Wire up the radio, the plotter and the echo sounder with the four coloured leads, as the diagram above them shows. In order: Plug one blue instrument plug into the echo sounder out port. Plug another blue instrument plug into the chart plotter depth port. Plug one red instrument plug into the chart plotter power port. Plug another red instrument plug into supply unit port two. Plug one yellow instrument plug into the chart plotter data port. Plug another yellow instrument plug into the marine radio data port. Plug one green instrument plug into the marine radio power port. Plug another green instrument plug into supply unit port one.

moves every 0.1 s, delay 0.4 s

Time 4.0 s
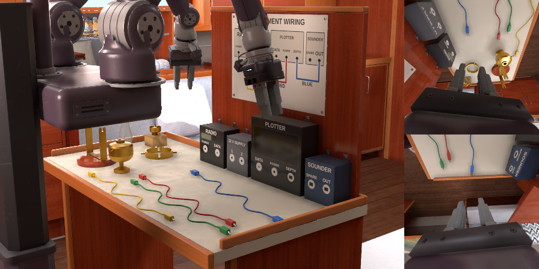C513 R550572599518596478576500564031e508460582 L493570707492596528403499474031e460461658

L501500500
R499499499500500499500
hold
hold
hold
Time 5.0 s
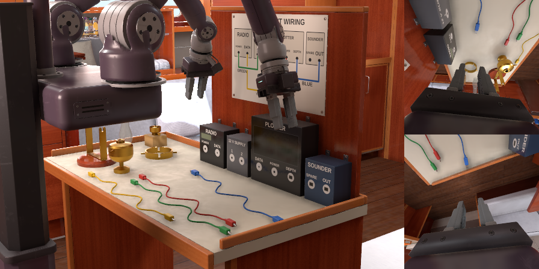C513 R557577596515594469590500544031e515469585 L500577712485594530410500456031e470474662

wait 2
R499500499 L499500499
R499505499e502506501 L499504499e501507500
R499511499e501513501 L499511499e501513500
R499517499e501519501 L499517499e502518501
R499522499e503522502 L499521499e503522502
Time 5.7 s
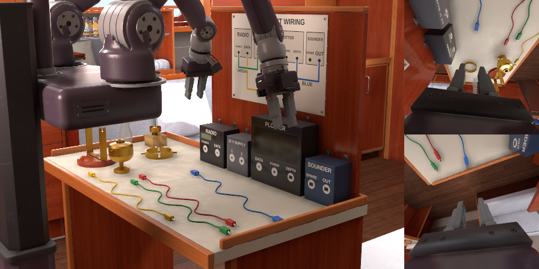C513 R556577596515594469590500544031e515468585 L499577712485594531410500456031e469474662

R500521499e502521502 L500520499e502521501
R500518499e501519501 L500518499e502520500
R499515499e501517500 L499515499e501518500
R499515499e501517501 L498515499e501518500
R499514499e500517500 L499514499e501517500
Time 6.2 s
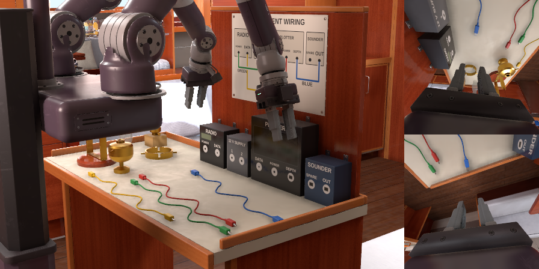C513 R556586595515594469590500544031e516475585 L499586712485594530410500456031e470481663

R499515499e500518500 L499515499e501517500
R499516500e501518501 L499516499e501518500
R499515499e501517501 L499515499e501518500
R500515499e501517500 L500514499e501517500
R500516499e501518500 L500515499e501518500
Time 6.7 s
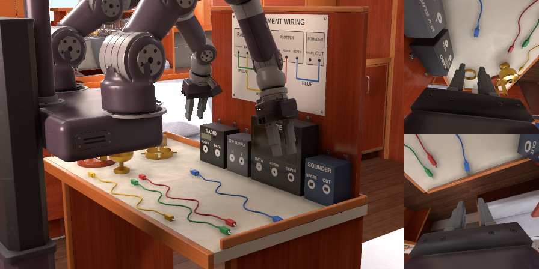C513 R556595595515594469590500544031e516485585 L499595712485594531410500456031e470490663

R499516499e501518500 L499516499e501519500
R499517499e501518501 L499517499e501519500
R499516499e501518501 L499515499e501518500
R499515499e500518500 L499515499e501518500
R499516499e500518500 L499516499e501518500
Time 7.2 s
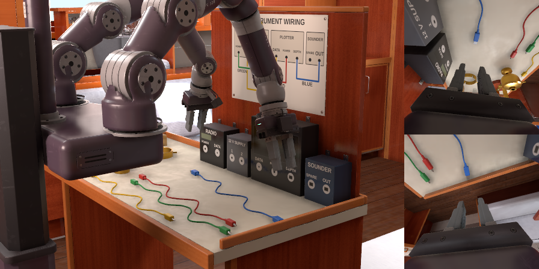C513 R556604595515594469590500544031e516494585 L499604712485594531410500456031e470499663

R499516499e501518500 L499515499e501518500
R500516499e501518500 L500515499e501518500
R500513499e500516500 L500514499e501517500
R499508500e499512499 L499509499e500513499
hold
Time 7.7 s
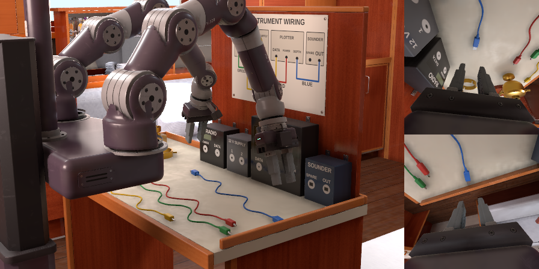C513 R556614595515594469590500544031e516503585 L499613711485594531410500456031e470509663

R499500499
hold
hold
hold
R497508502 L501508496
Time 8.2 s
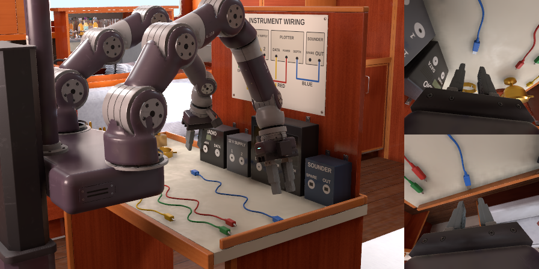C513 R556619596515594470590500544031e515510585 L499618711485594531410500456031e469515662

R494518505 L502518492
R493528508 L502528489
R493533508500501500500 L502533488501499500500
R494528505 L501528492
R497520502 L500519496500500500500
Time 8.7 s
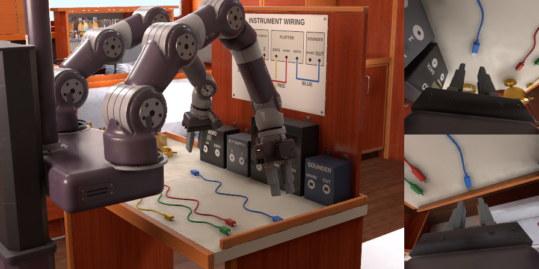C513 R555621596515594469590500544031e516511586 L500621710485594531410500456031e470516662

R498513499 L499513498
R499510499 L499509498
R499507499 L499507499
R500505499 L500505500
hold
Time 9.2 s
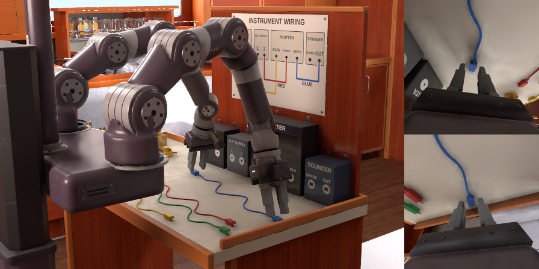C513 R553636600515594469590500543031e518522592 L501635707484594531411500455031e475526663

hold
R499499499500500500469 L499499498500500500469
hold
L499499499
hold
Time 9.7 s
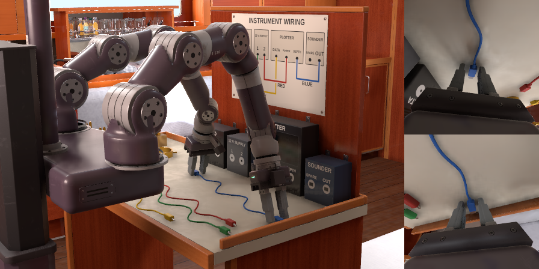C513 R553639599515594469590500543031e519525593 L501638707484594531411500455031e476529663

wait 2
R500490499 L499490499
R500480499500499500500 L500479499
R501467498500497500500 L502466497500502500500
R504459498500493500500 L505458493500506500500
R510459496500485500500 L510459487500512500500
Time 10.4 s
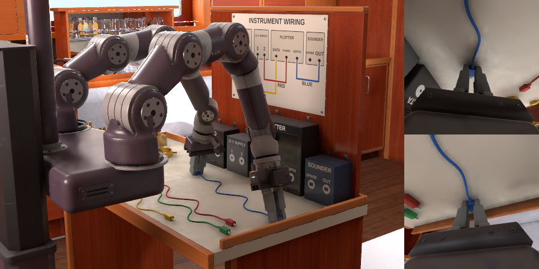C513 R553639599515594469590500543016e519525593 L500638707484594531411500455016e476529663

R514464494500478500500 L514464481500518501500
R517468495500474500500 L518468477500521501500
R519471495500473500500 L520470476500523500500
R518473494499472500500 L519473475500524500500
R517475495500472500500 L519475475499524500500
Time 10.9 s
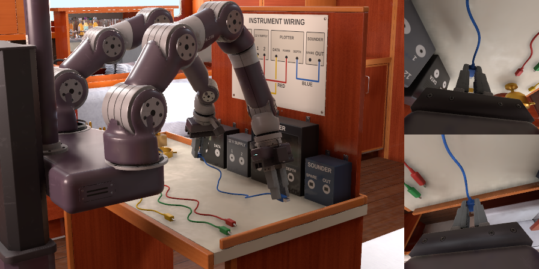C513 R555621599519594472584499555016e515511587 L503621704488594532407500464016e472515658

R517480496500472500500 L519480475499523500500
R517485495500472500500 L519485474499523500500
R517489495500472500500 L519489474500524500500
R517490496500471499500 L519490475500524500500
R517491495500471499500 L519491474499523500500
